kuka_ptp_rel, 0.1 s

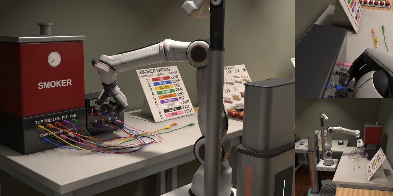R joints -20 1 104 -56 77 117, 627 79 98, 50 21 -84, -5 -96 -27, 0, tips 24 52 155, 26 79 157, 10 64 90, -14 61 80, -32 59 73. Torso joints 350. Base. Camera -843 1197 522, 71 -68 -18, -69 -72 0

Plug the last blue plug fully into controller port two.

SET_thumb({thumb_x 0.4, thumb_y 0.9, thumb_z -1.0})
SET_index({index_x 0.0, index_y -1.2, index_z -1.1})
